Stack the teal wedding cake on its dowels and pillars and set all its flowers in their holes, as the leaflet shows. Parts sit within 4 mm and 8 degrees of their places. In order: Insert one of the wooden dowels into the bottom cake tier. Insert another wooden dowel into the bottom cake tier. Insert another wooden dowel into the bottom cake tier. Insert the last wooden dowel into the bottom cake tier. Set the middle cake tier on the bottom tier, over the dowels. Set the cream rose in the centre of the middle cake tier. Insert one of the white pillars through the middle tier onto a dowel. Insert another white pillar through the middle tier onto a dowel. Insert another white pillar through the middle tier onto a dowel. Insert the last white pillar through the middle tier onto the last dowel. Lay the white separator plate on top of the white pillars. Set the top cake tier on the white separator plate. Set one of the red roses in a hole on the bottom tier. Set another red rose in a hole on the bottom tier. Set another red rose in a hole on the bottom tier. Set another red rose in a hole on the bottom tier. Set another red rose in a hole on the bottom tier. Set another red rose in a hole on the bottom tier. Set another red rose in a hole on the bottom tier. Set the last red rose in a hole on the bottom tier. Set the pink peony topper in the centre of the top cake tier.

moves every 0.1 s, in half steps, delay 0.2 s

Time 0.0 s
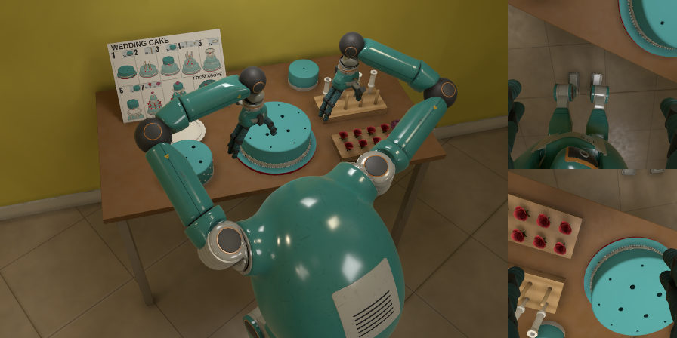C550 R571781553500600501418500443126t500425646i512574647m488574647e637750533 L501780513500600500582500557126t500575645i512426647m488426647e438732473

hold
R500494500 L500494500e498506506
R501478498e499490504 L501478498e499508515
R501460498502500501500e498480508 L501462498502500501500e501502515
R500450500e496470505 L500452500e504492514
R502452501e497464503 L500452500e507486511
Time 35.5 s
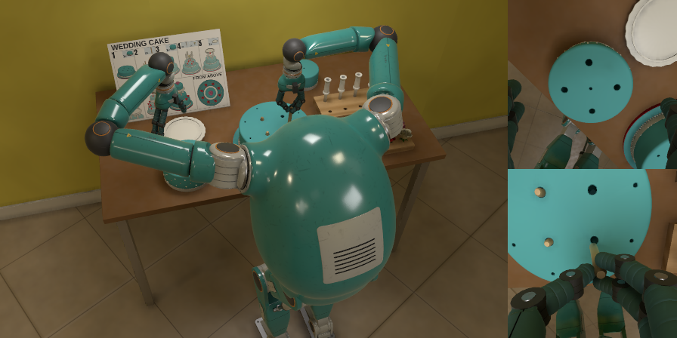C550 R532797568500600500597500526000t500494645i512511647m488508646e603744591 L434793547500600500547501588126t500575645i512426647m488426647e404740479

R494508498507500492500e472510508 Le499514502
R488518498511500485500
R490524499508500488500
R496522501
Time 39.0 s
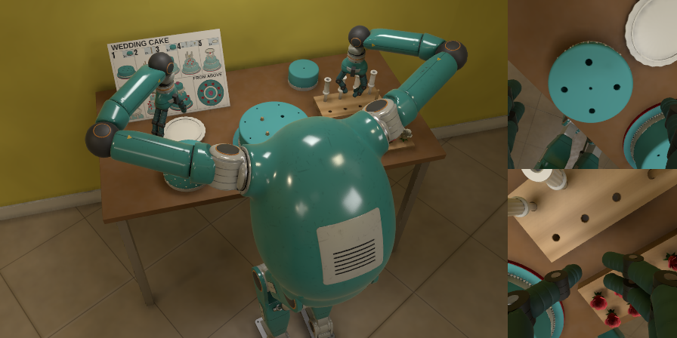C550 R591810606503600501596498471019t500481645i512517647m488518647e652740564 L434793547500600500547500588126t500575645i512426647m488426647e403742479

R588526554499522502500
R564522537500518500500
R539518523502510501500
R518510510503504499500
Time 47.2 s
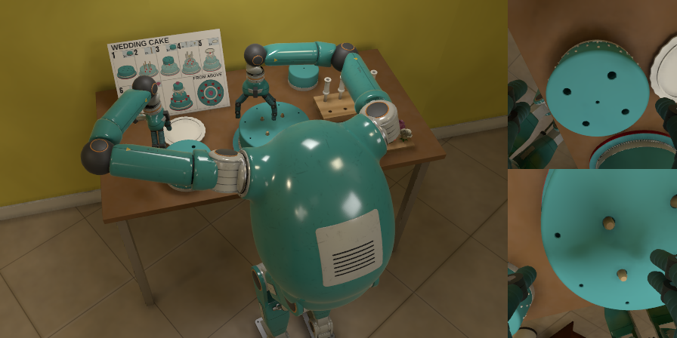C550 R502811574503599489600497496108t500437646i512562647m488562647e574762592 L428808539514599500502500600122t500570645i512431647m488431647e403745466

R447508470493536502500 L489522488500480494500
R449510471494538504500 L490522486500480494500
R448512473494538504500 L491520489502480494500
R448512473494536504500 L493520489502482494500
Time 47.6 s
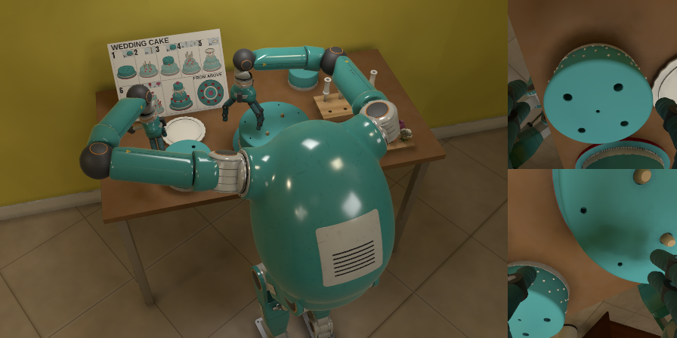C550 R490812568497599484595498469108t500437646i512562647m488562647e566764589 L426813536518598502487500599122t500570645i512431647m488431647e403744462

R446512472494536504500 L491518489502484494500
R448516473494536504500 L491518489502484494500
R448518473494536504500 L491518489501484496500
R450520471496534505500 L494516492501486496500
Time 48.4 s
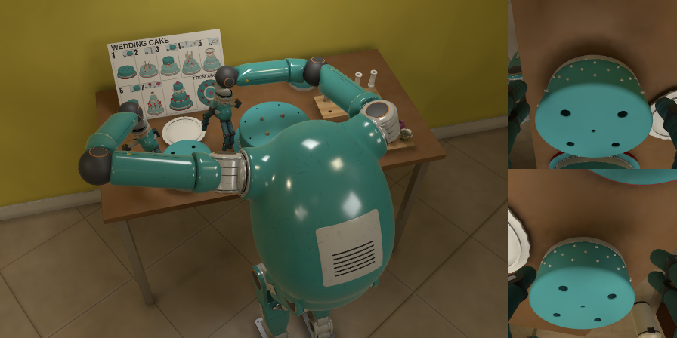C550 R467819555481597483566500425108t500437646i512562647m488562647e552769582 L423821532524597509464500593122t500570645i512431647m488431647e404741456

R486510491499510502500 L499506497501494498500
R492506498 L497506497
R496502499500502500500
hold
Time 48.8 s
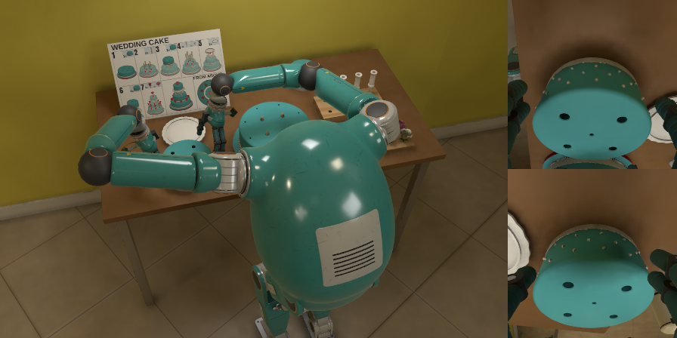C550 R462823552477596485555500417108t500437646i512562647m488562647e548771580 L423822531525596511459500591122t500570645i512431647m488431647e405741454

hold
R503512499t500496500i500505500m500505500e503516505 L504512499e501510498
R505530497t500493500i500507500m500507500 L508530501
R504550495 L510550503
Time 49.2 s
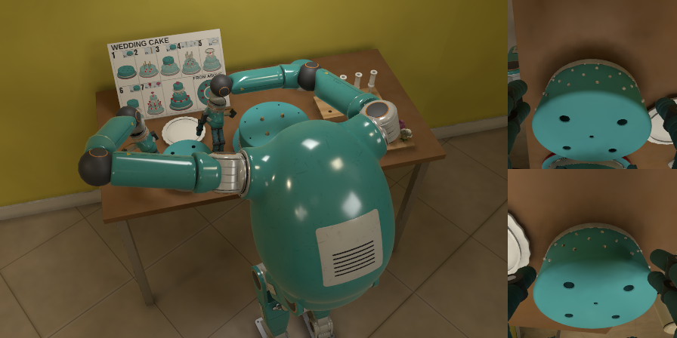C550 R461823552477596485555500416108t500437646i512562647m488562647e548771580 L423823531525596511459500591122t500570645i512431647m488431647e405740454

R499556496 L509560505
R494556494 L511556506
R486538491 L515538507
R484518491 L517520507
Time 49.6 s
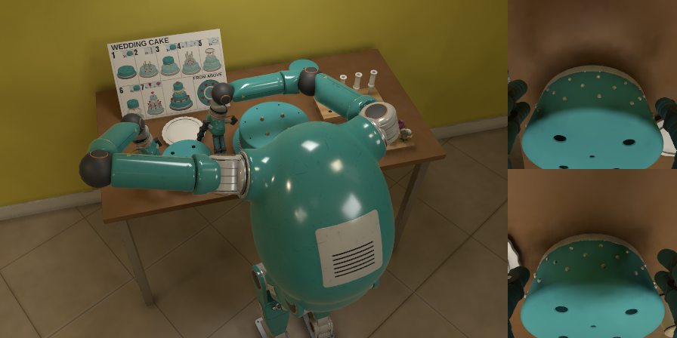C550 R462832551477596485555500416122t500430646i512569647m488569647e548778579 L425832532525596511459501591122t500570645i512431647m488431647e403745457

R484506491 L518508508
R489502494 L510502508
hold
hold
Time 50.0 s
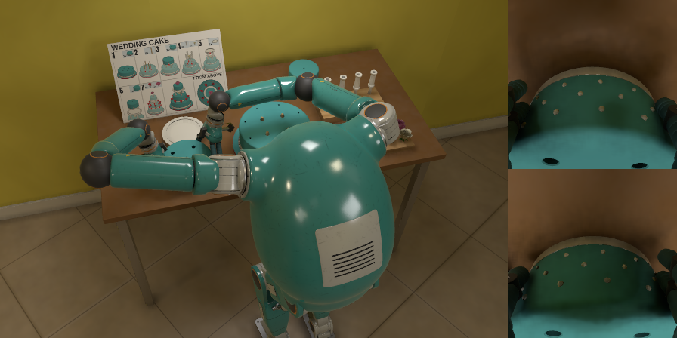C550 R459837549477596485555500417123t500430646i512569647m488570647e545780577 L428838533525596511459501591122t500570645i512431647m488430647e402749460

Rm500496501 Lm500503501
L504500501
R493500496m500495501 L507500504t500500501m500504501
R487500494i500496500m500497501 L511500506t500499501i500503500m500502501
R487498494i500495500m500498501 L512500508i500504500
R488498492 L514500509t500499501m500502501
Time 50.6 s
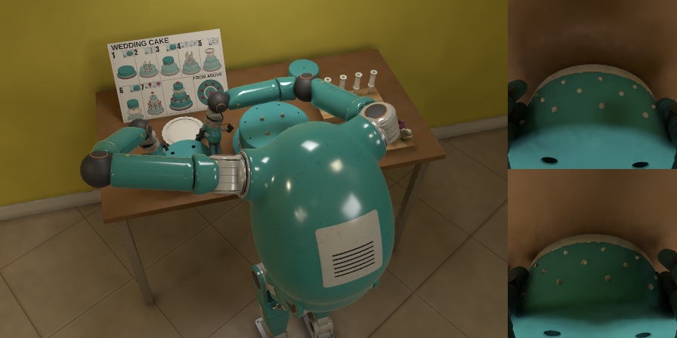C550 R458838549477596485555500417124t500429646i512569647m488572646e545780576 L428838533525596511459500591124t500571645i512431647m488429646e402749460

R488498492t500501500i500496500 L515498507t500498500i500504499m500503501
R486498491i500496500 L515498507t500498501i500504500
Ri500496500 L515498507i500504500
R486496491i500496500 L514498509i500505500
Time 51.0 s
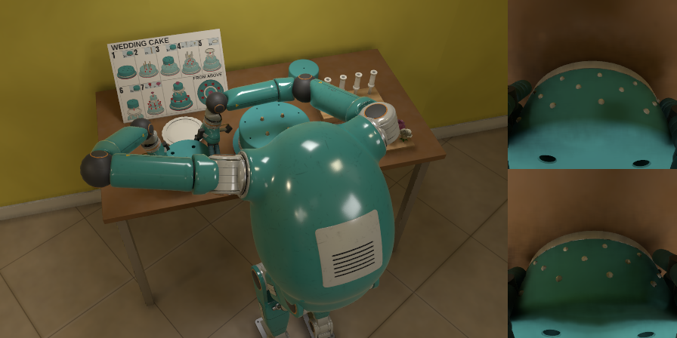C550 R457838549478596485555500417126t500427645i512563647m488576644e544780575 L429838534525596511459500591126t500574645i512436647m488425645e402750461

Ri500496500 L516498509
R486496491t500512504i500495501m500486505 Lt500497501i500504499
Rt500521506i500488502m500479507 L516498509i500500499
R484496491t500529506i500482502m500473508 L518498510500500500500t500488504i500506501m500513505
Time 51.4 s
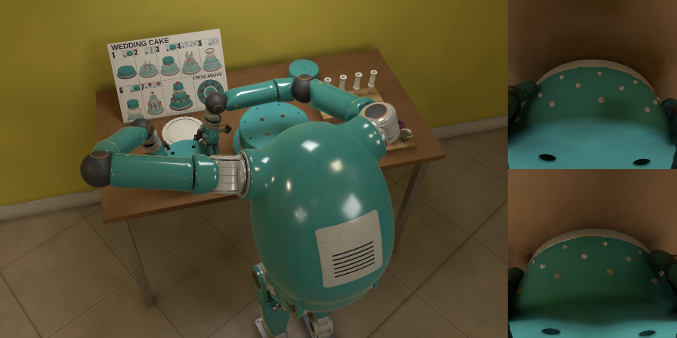C550 R457838548477596485555500416126t500426644i512560647m488578643e543780575 L430838534525596511459500591125t500575644i512441647m488423644e402750461

Lt500478506i500513502m500520506
Rt500528505 Lt500471506i500519502m500526507
hold
L517498507
R487496489 L517498507500500500500
R485494489 L518496508
R485492489 L518492508
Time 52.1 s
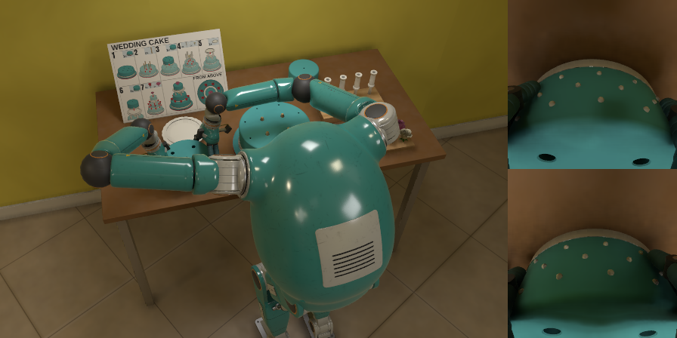C550 R457838549477596486555501416123t500428645i512559647m488577643e543780575 L429838534525596511459500591122t500573645i512444647m488424644e402750461

R485488489 L518490508
R485482489 L518484508
R485476489 L518478508
R485468489 L520472511
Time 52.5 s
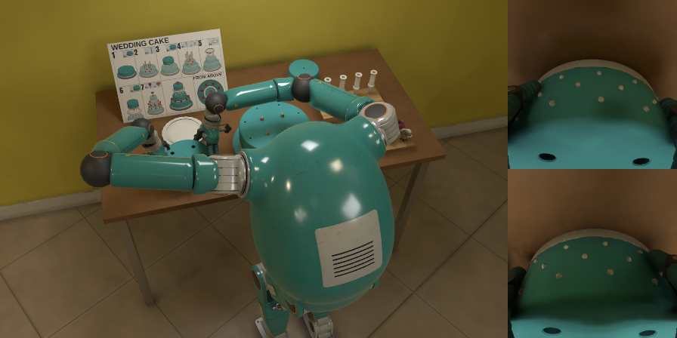C550 R457838549478596486555501417123t500428645i512559647m488577643e543780575 L429838534525596511458500591121t500573645i512445647m488425644e402750461

R485466487 L520470511
R485472487 L520476509
L520484509
hold
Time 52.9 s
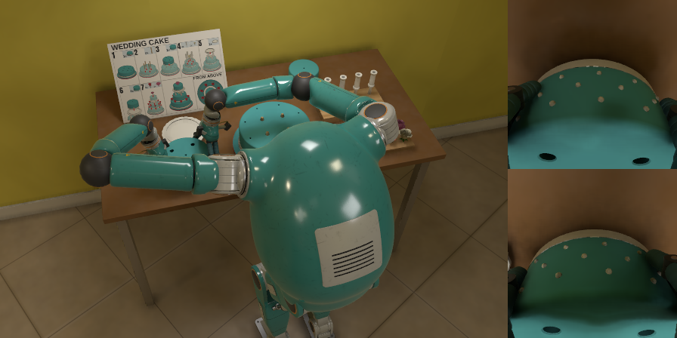C550 R457835549478596486555500417122t500429645i512558647m488577644e543779576 L429834534524596510458501591121t500573645i512445647m488425644e402748460

hold
R485474487 L520478509
R485462487 L522466509
R485440487 L522444511
R488422486 L522428511503504499500
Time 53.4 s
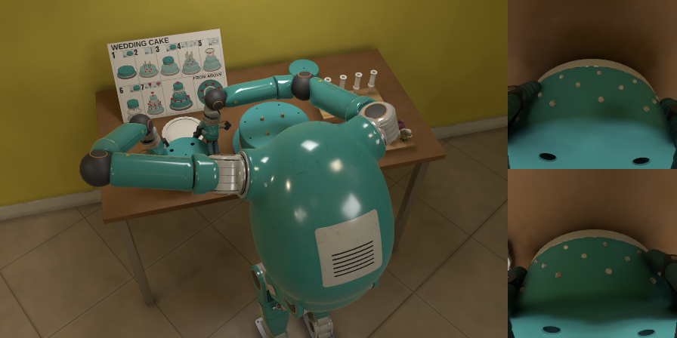C550 R457834549478596485555500417121t500429645i512558648m488577644e543778576 L429834534524596510458501591121t500573645i512445647m488425644e403748460

R490408486497504503500 L524414512504506499500
R494404487497506503500 L528408511503506499500
R504404493 L539410517503506499500
R519410500497504501500 L553416524503506497500
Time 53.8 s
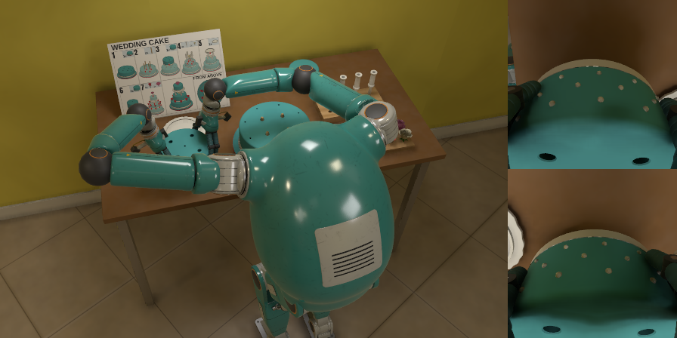C550 R457822549477596486554500416121t500429645i512557648m488576644e543772577 L429821534524597510459501591121t500573645i512445647m488425644e404744457

R539424510497506501500 L573430534503508497500
R553440517499506502500 L590446542503508499500
R565460521499506502500 L601466545503508499500
R570474523 L605480547503508499500e494530590
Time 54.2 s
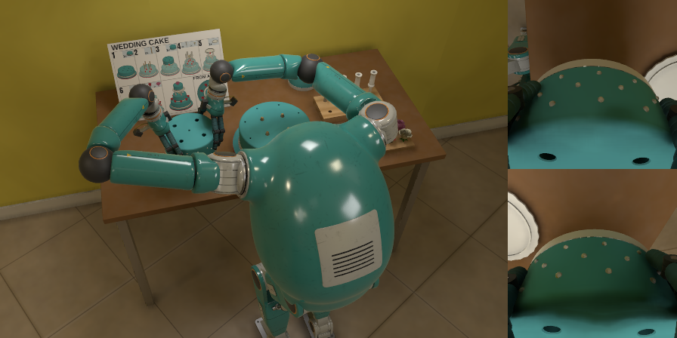C550 R464806551477596487552500414121t500429645i512558648m488576644e549764582 L436806538525596510462501592121t500573645i512445647m488425644e404743460

R572484523497506501500 L607488547
R570484525 L606490549503508499500
R570484525499506504500 L604490548503508499500
R570486523 L607490547503506499500
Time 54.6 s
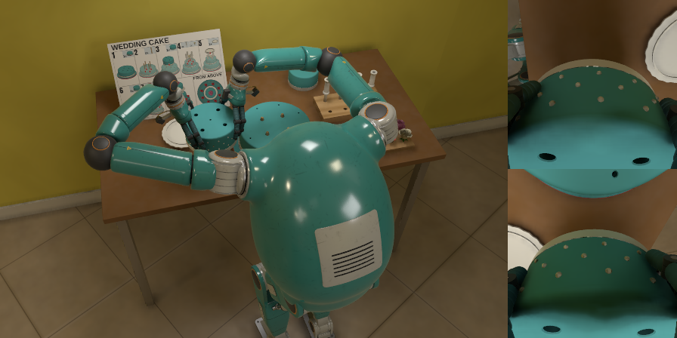C550 R482803559477596487548500412121t500429645i512557648m488576644e566764590 L453803547525597508465501594121t500573645i512445647m488425644e402749476

R572486523499504502500 L607492547503506499500
R570486525499504502500 L607492547503506497500
R569486527501504503500 L605492547503506499500
R570488525501504504500 L605492547503506499500e557500603
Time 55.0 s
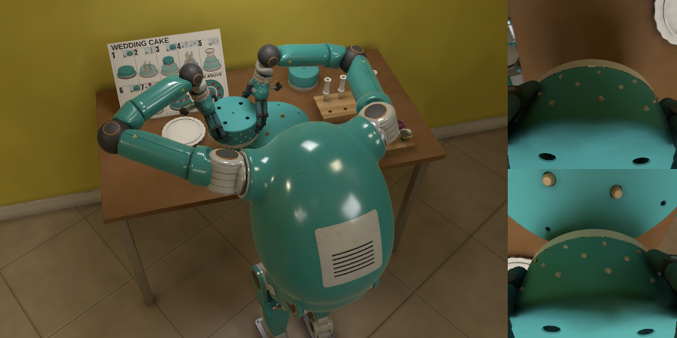C550 R501803567476596488545500411121t500429645i512557648m488576644e585765594 L472803555525596508469501595121t500573645i512445647m488424644e406755497

R569490527501504504500 L605494547503506499500e560500595
R569492527 L603496546
R560496524501502503500 L596500542501504498500
R549496518 L585500536
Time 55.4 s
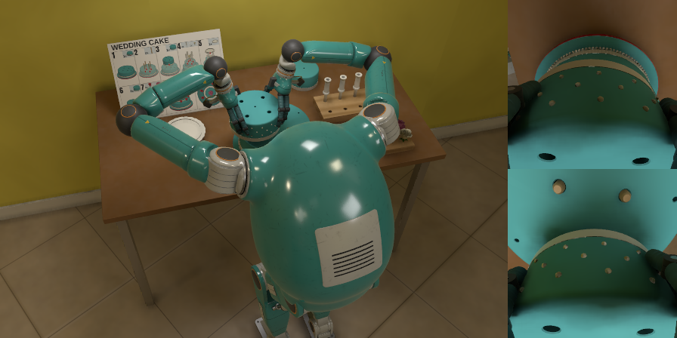C550 R519804574476596489542500409121t500429645i512557648m488576644e606765592 L490804564525596507472500596121t500573645i512445647m488424644e415757515

R529496509 L565498525
R512492502 L547496517
R495488496 L532492510
R486486491
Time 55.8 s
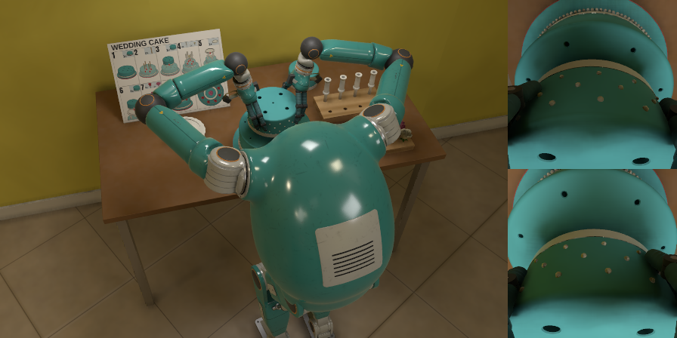C550 R533806580476596489540499408121t500429645i512557648m488576644e621765588 L504806571526596506474501597121t500573645i512445647m488424644e426759528

hold
hold
R482492490501500504500 L520496504
R482500490 L519504506501502498500
R482506490 L519508506
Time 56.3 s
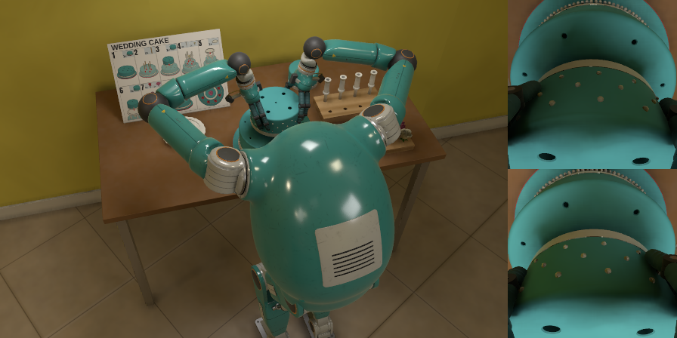C550 R535807581476596489540499408121t500429645i512557648m488576644e623765587 L505807571526596507474500597121t500573645i512445647m488424644e427760529

R482508490 L518510504
R482508490 L520510504
R484508491 L520510504
R483504493 L520508504
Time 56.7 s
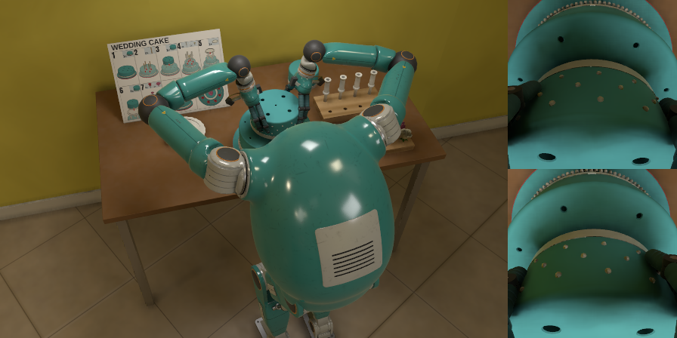C550 R535810581476596489539499408121t500429645i512557648m488576644e623767587 L505810572526596506475501597121t500573645i512445647m488425644e427762529

R482500490 L518504504
R482496490501500503500 L518498504
hold
hold
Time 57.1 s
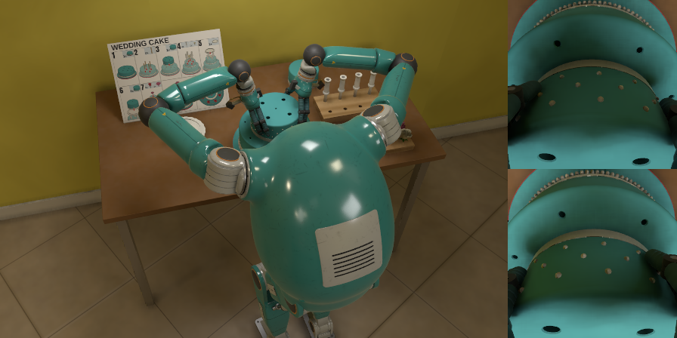C550 R535813581475596489539500408121t500429645i512557648m488576644e624768587 L505814572526596507475500597121t500573645i512445647m488425644e427764528

Rt500520504i500488501m500481506 L516498503t500479505i500512501m500519506
R484496491t500507502i500496500m500494502 Lt500493502i500504500m500506502
R486496491t500499500i500501500m500501500 L514498502t500501500i500499500m500499500
R487496494t500498500i500502500m500502500 L510498501t500502500i500498500m500498500
R491494495t500497500i500503500m500502500 L508496501t500503500i500497500m500498500
R497496497t500498501i500504501 L503496499i500496501m500499501
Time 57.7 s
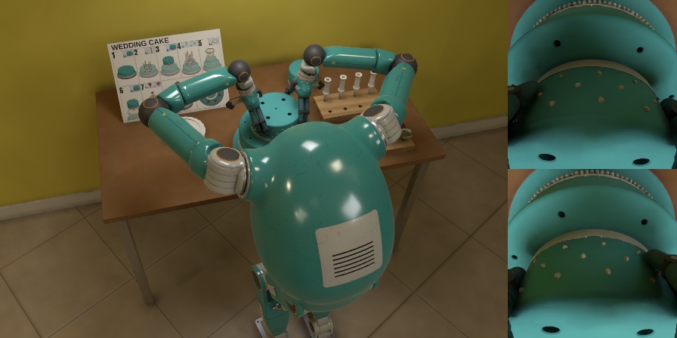C550 R535814581476596489539500408123t500427645i512558647m488577644e624768587 L506814572526596507475500597124t500574644i512444647m488423644e427764528

R499496497t500500501i500514500m500496503 L496498499t500499502i500484500m500503503
R503496499i500514499m500493504 L485498495t500497502i500487500m500506504
R522498505t500504502i500509499m500491505 L451500490499496504500t500496502i500489499m500509504
R547500511500498500500t500504502m500490505e547478477 L417504490498488506500m500508503
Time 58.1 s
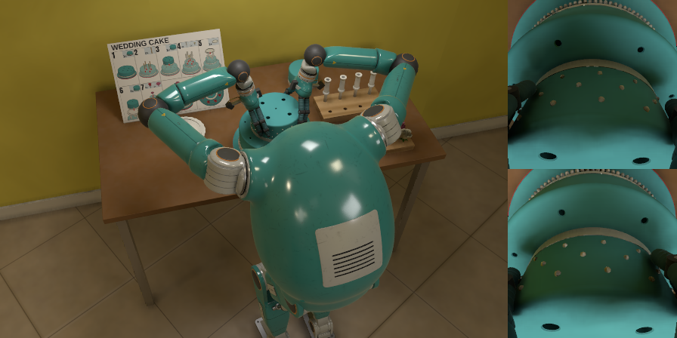C550 R535813581474596489539500408126t500421644i512565648m488581643e625768586 L505813572527596507475500597126t500579644i512437648m488419643e426764528

R572500513500494500500m500494503 L399510501498474508500m500503501
R585500511500488500500t500505500i500495500m500495500 L394514514496462511500m500499500
R591500504499482502500t500512500i500488500m500490499 L393518526494456513500e472486462
R593502499499476504500 L395526531492456512500
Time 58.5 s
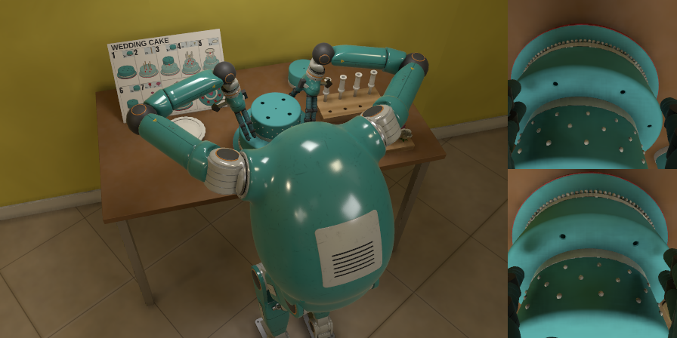C550 R544813583474596488541500409126t500425646i512574647m488572648e634764582 L490815570523597508465500594126t500575646i512426647m488427647e418763519

R590502494499474504500t500509499i500490499m500491499 L397532534492458512500
R591504492499472504500t500507499i500490499m500490499 L398536534492460512500
R591506492499472504500t500506500i500489500m500489500 L398538534492458512500
R591506492499472502500t500506500i500488500m500489500 L401542533491458510500
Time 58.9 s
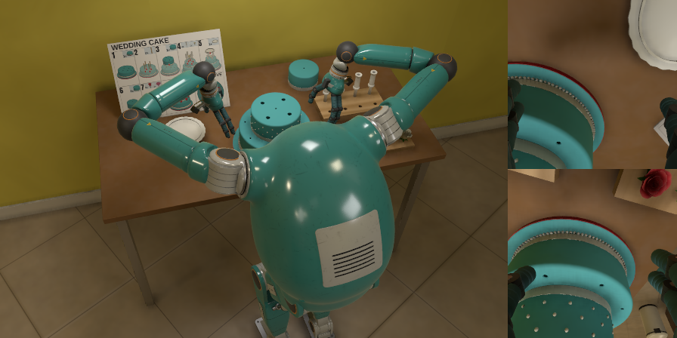C550 R564814583474595483555500417108t500437646i512562647m488561647e650755568 L467820577511599508437501578126t500575646i512425647m488425647e414762513

R591506492497474501500t500506500i500488500m500488500 L407542533491462508500
R590508494497474501500t500507500i500488500m500489500 L419538529491468508500
R590510494497474501500t500508500i500488500m500488500 L443526519494476506500
R591512492497476501500t500509500i500488500m500488500 L465514512497484503500
